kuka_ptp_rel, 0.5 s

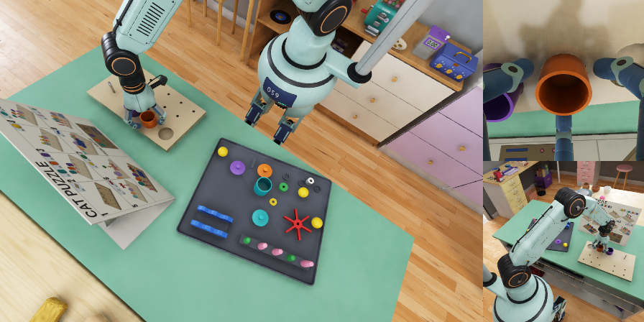R joints 29 46 87 5 41 -85, 474 -281 47, -1 0 -100, 61 79 -1, 63, tips 0 -39 147, 34 20 146, -34 20 146. Torso joints 274. Base. Camera 697 154 688, -41 -13 -90, -57 81 14

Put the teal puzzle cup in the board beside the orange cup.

PTP_REL {A1 -0.37, A2 -3.90, A3 1.52, A4 -0.31, A5 2.35, A6 0.74}
GRIP(62.7)
